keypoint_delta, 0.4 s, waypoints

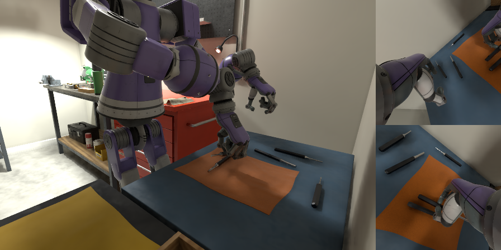R 123 261 561, -24 95 22, 68 33 -65, 2, tips 18 34 106, 18 56 108, 6 45 63, -10 42 56. L 271 168 738, 0 100 0, -65 0 76, 26, tips 17 -18 107, 16 -75 108, 6 -44 74, -10 -40 66. Base. Camera 1156, 0 28 96, 100 -1 0

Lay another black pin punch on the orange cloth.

R502530504499500498493498505t501507497i502491494m500499500r500500500 L500501500499499500499499500t500500500i500500500m500500499r500500500 B500500500
